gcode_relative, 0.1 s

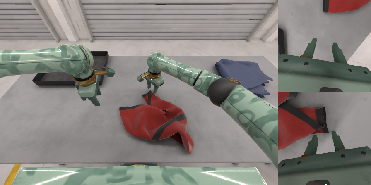R 548 -80 831, -2 -1 -100, 75 66 -2, 40. L 399 182 957, 0 1 -100, -100 -9 0, 45. Base. Head 0 54. Camera 140 0 1362, 58 0 -81, 0 -100 0

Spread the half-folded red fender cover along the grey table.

T1 G91 G1 X-0.3 Y0.8 Z-4.8
